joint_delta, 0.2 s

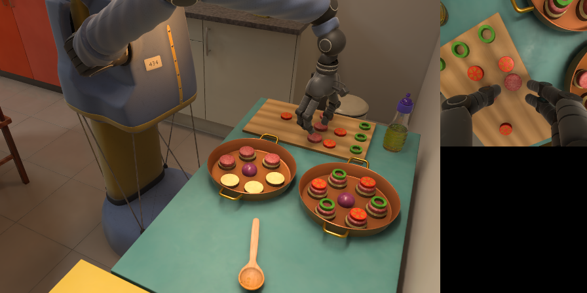R joints 124 8 -116 97 -66 32 -73, 733 94 79, -1 0 -100, -33 -94 1, 48, tips 0 -36 176, 15 35 178, -15 35 178. Torso joints 447. Base. Camera 1137 -893 729, -51 63 -59, 78 63 0

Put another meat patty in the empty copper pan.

R492501500506505485509501t500501500i500499500m500499500 B500500500
